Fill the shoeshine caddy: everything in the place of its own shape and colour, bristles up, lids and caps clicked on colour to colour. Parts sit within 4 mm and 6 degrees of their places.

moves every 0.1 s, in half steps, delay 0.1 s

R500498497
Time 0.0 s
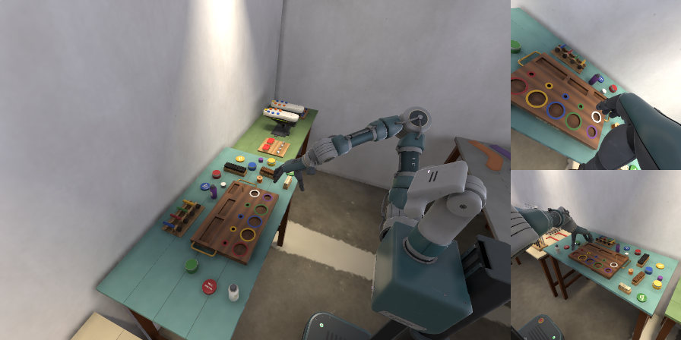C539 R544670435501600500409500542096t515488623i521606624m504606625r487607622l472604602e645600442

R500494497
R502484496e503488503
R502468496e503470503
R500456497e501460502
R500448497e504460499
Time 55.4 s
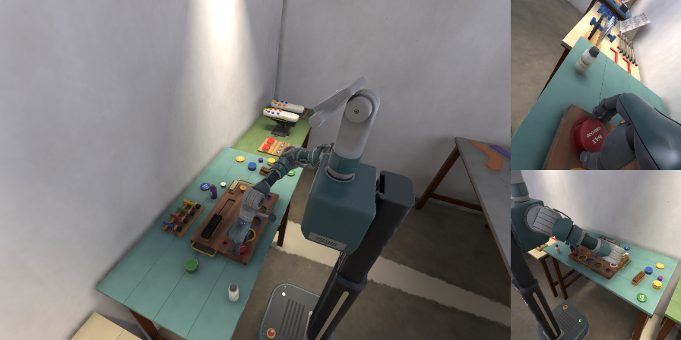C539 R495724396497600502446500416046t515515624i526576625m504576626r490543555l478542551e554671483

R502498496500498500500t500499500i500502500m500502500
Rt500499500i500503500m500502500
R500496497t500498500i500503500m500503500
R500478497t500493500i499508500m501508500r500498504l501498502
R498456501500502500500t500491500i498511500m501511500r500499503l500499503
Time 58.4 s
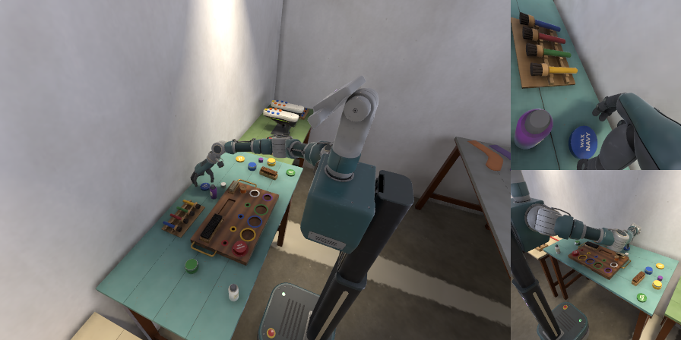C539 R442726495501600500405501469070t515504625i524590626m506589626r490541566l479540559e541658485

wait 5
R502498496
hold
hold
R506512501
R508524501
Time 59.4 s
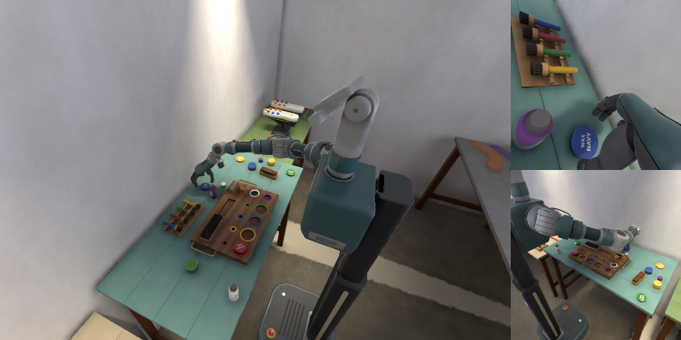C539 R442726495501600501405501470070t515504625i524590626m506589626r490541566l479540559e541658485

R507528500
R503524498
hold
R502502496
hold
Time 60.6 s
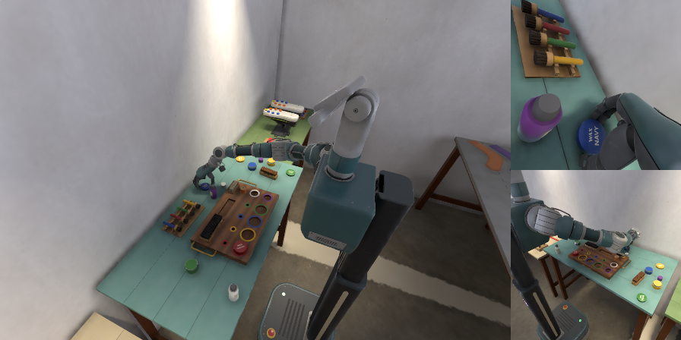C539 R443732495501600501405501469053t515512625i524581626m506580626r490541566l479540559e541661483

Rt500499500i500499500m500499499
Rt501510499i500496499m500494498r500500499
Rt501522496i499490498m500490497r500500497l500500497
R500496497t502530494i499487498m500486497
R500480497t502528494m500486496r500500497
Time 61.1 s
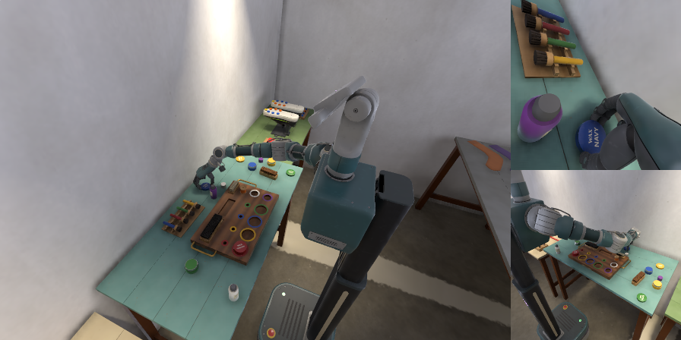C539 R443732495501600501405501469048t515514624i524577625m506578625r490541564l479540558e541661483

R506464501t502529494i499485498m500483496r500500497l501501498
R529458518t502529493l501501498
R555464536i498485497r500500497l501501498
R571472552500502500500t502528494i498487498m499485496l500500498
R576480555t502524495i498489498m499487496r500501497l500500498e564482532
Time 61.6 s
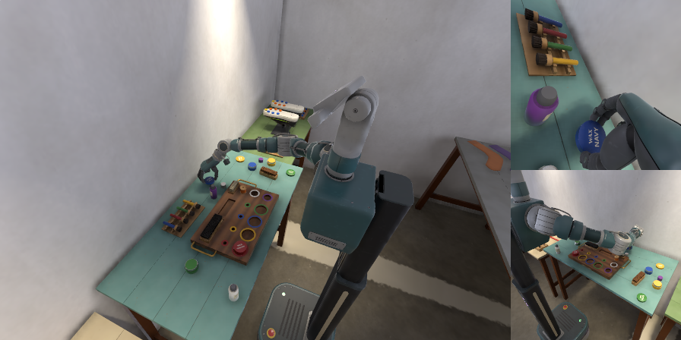C539 R450724501500600501405501470047t515515624i524576625m507577626r490541560l479541554e548658489

R578484557500500500500t501522496i499490498m499488497l500500498e563480528
R578486557t501519497i499491498m500489497r500501498l500501498
R580488557t501517498i499492499m500490498r499501498
R580488557m500491498
R579488558t501519497m500490498r499501499
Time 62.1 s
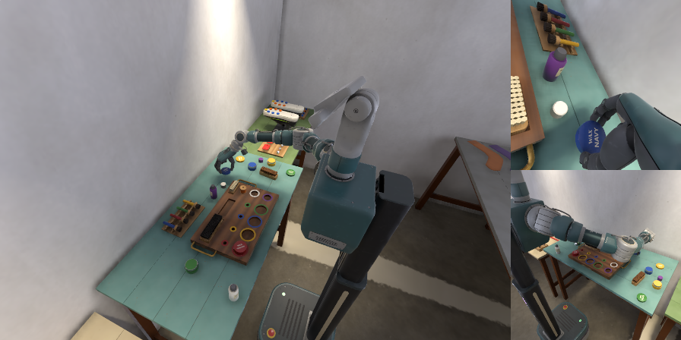C539 R472721517500600501405501470048t515514625i524576625m506577626r490542557l478541551e566653496

R578490557t501521496i499491498m500489497r500501499
R578490557
R579492558t501522496i499490498m500488497
R580494557501500502500t501525495i499489498m500487496
R576496555t502528494i499488498m500486496e528484504
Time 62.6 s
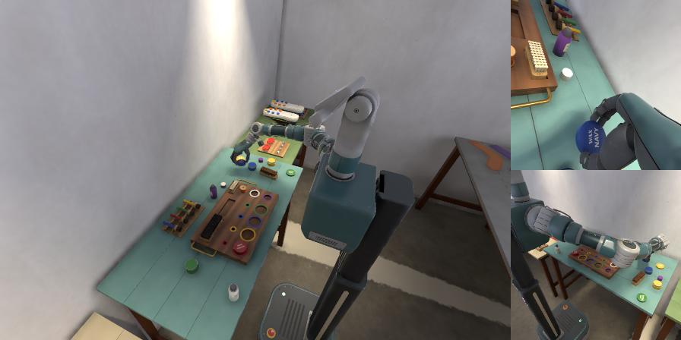C539 R493719534500600501405500470048t515514624i524576625m506577626r490543556l478542551e579650498

R565502546502500499500e514490502
R549506536
R528506517t502526494
Rt502526495
Rt502524495i498489498m500487496
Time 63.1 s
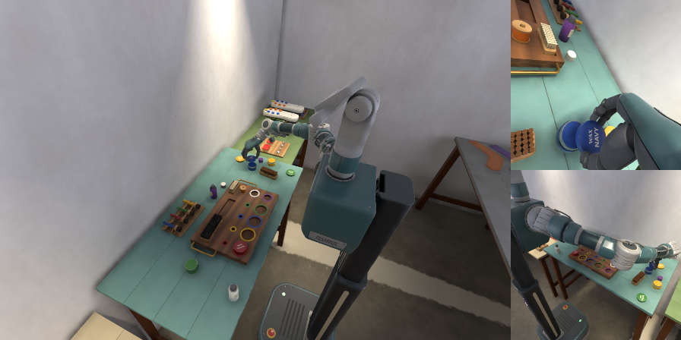C539 R506720544500600501405500470047t515514624i524576625m506577625r490543556l478542551e584648499

Rt501523496m500488497
R502498493t501521496i499491498m500489497
R506506475t501521497i499491499
R510512463t501520497
R507510470t501522496
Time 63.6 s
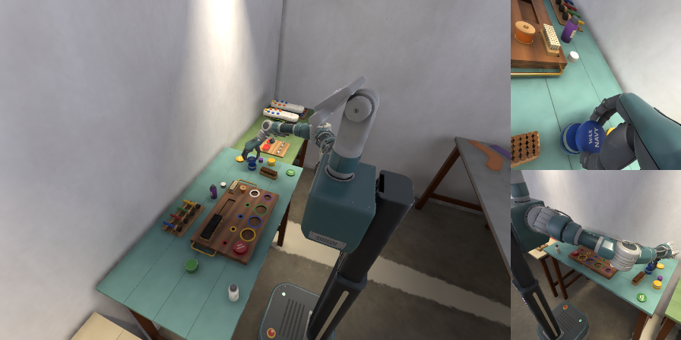C539 R506721541500600501405501470048t515514624i524576625m506577625r490543556l478542551e586647499

R505508486
R502512496
R500514497t502524496i499489498m499488497
R500512497t502525495m499487497
R500512497
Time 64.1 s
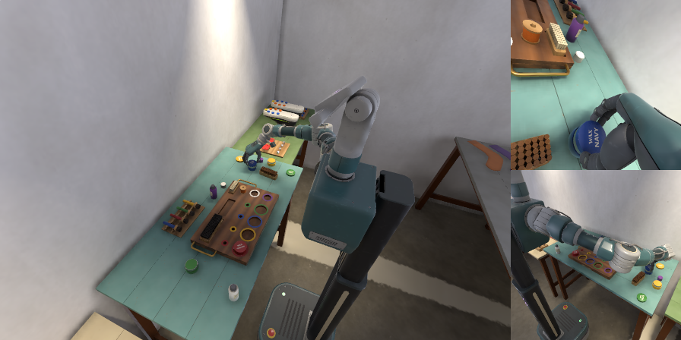C539 R507724539500600501405501470048t515514624i524576625m506577625r490543556l478542551e588648499

R502512496
R502512496
R500506497
Rt501523496
hold
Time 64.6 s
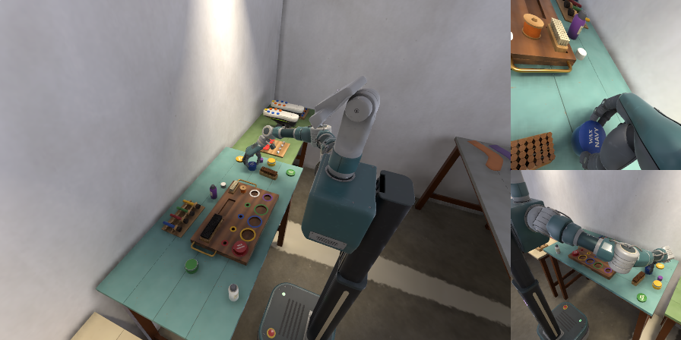C539 R507727539500600501405501470047t515514624i524576625m506577626r490543556l478542551e587650498

hold
R504508495t503536490i498483496m500482494r500500501
R505518494t505551480i497475493m500474490
R507526492t505552479i497474493m500473490
R507532492t506553478i497474493m500472490r500500499
R508534491
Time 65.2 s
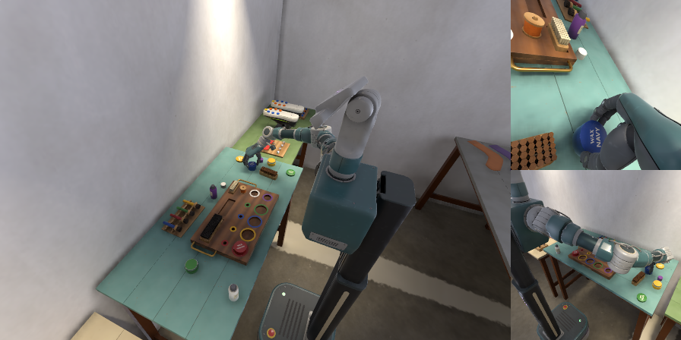C539 R507728538499600502404500471046t515515624i524575625m506577625r490543557l478542551e587651498

R507532492
hold
R505524494
R502508496
R500490500
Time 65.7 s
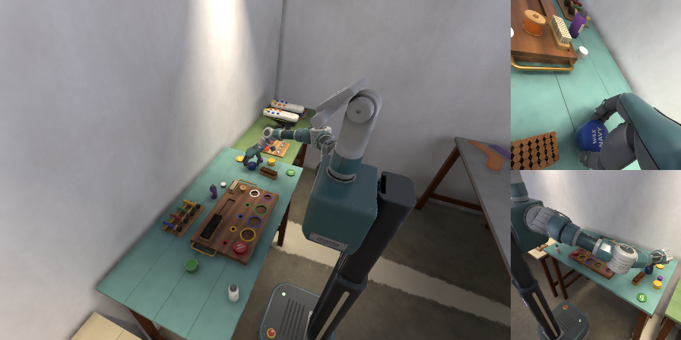C539 R507729538499600501404500471045t515515624i523575625m507577625r490543556l478542551e586652498

R498474501
R499464498
R501470494t505551479
hold
Rt505550480i498475493m498473490
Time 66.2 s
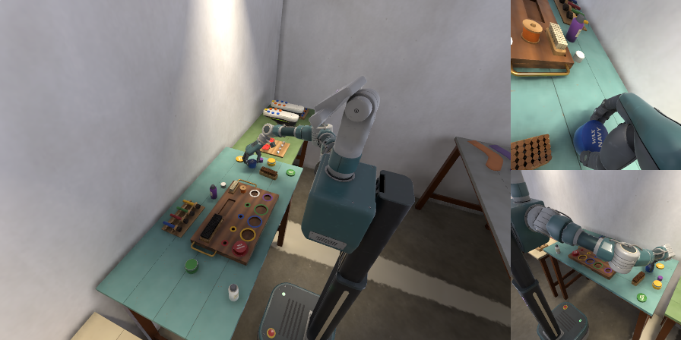C539 R507724539500600501405501470046t515515624i523575625m508577626r490543556l478542551e588649498

hold
Rt505549481i498476493
hold
R501488492500498500500t504544484i497479494m498476491
R502470483500492500500t503541486i497481495m498477492
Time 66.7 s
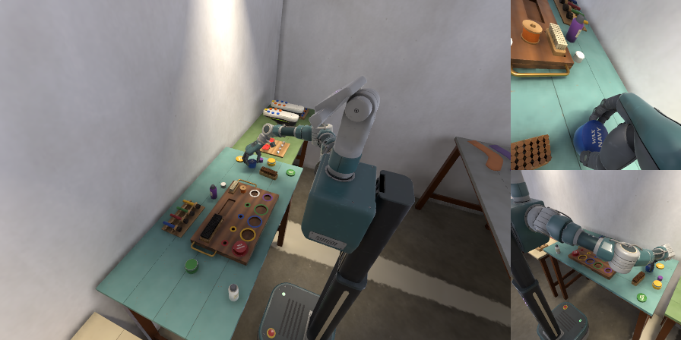C539 R507724538500600501405501470045t515515624i525574625m507577626r490543556l478542551e588649498

R504456465500482500500t503539488i497482496m499478493
R505454436500474500500t503537489i497483496m500479493e524468505
R505460414500468500500t503536489i497484496
R506468401500464500500t503535490m500480493
R506478395500462500500m500480494
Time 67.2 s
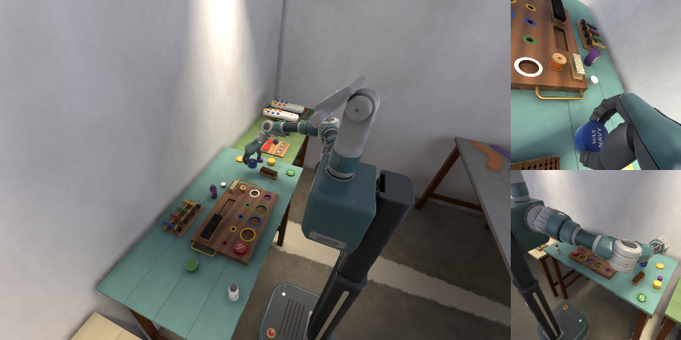C539 R508714524500600501413501450045t516515624i524574625m506577626r490543556l478542551e594641499

R506482395500462500500t502534491i498484497
R506486395499462498500m500481494
R506490395499462498500i498485497
R505492396498462501500t501534491
R505492394498464501500
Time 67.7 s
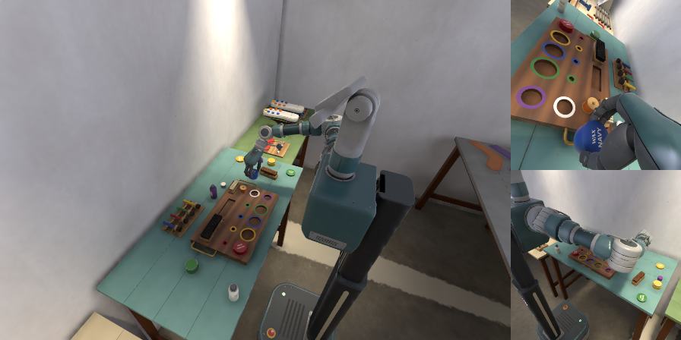C539 R509710496500600502436501423046t516515624i524574625m506577626r490543556l478542551e598638499

R505494394499464498500
R506496395499462498500
R505498394500462500500e476518501
R506498395500464500500e473520500
R505500394499464498500e466532498
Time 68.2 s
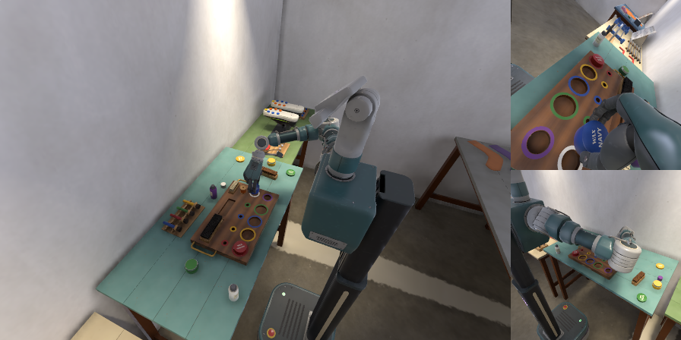C539 R511709467500600501467501406046t515515624i524574625m506577626r490543556l478542551e594642499

R506502395499464498500e459538496
R505504396500462500500e452540493
R506510395498462501500e446544488
R505518406497466500500
R505526426499472498500
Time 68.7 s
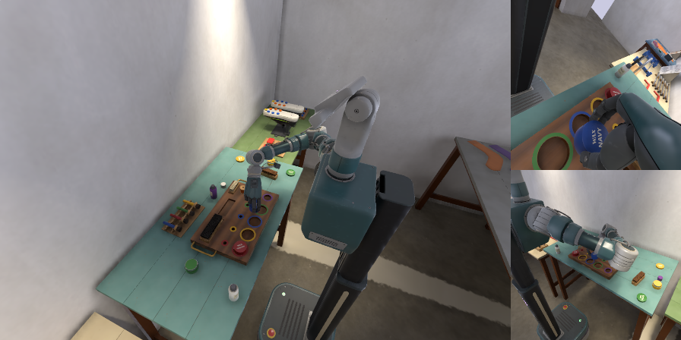C539 R512711440500600500501500400046t515515624i524574625m506577626r490543556l478542551e582652498

R502524453500482500500
R502512479500492500500
Rt501530493i497486497m501483495
Rt501524496i497489498m501486496r500501500
hold
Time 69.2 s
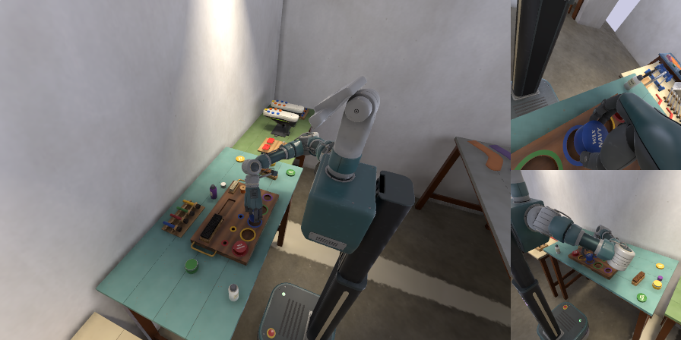C539 R512715432501600500513500401046t515515624i524574625m507577626r490543556l478542551e575659495

hold
Rt502527494m500486496
R500500497t502530493i498487497m500484495
Rt503533492i498485497m500483495
Rt503534491i498484496m500482494
R502500499
hold
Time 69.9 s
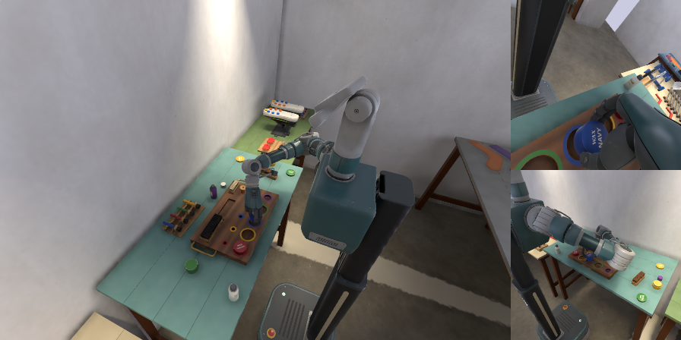C539 R512715432501600500513500401046t515514625i523574625m507577625r490543556l478542551e575659495

R500502497
R502514499498500501500
R502526499497500500500
R502526499497500500500
R500518497
